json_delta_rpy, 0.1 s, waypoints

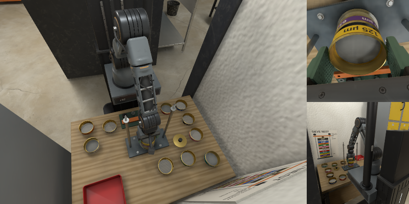R 440 25 99, 0 0 -100, -2 -100 0, 81. Base. Camera 689 -90 807, -52 25 -82, 33 94 8

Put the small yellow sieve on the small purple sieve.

{"arm": {"position": {"x": -1.8, "y": 0.8, "z": -6.8}, "rotation": {"roll": 0.2, "pitch": -0.1, "yaw": -0.2}, "grip": 0.76}}
